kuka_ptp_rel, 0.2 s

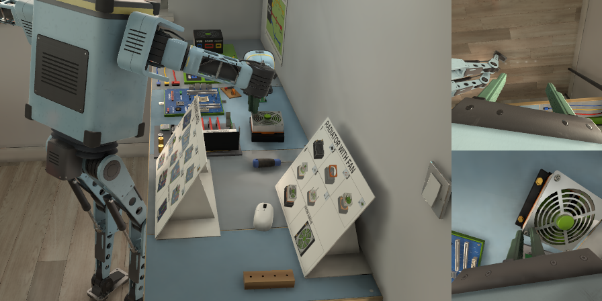R joints 76 51 -76 90 -108 81 -128, 490 -329 76, 0 0 -100, -24 -97 0, 15. L joints 118 104 -95 142 -87 97 -28, 240 419 263, 0 1 -100, 91 41 1, 82. Torso joints 485. Base. Camera -1086 -1296 1021, 70 49 -53, 58 -81 2

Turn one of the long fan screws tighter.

R: PTP_REL {A1 -0.16, A2 -0.03, A3 -0.04, A4 -0.30, A5 -0.08, A6 -0.29, A7 -0.23}
R: GRIP(22.4)
L: PTP_REL {A1 0.07, A2 -0.11, A3 0.09, A4 0.00, A5 0.09, A6 0.07, A7 0.11}
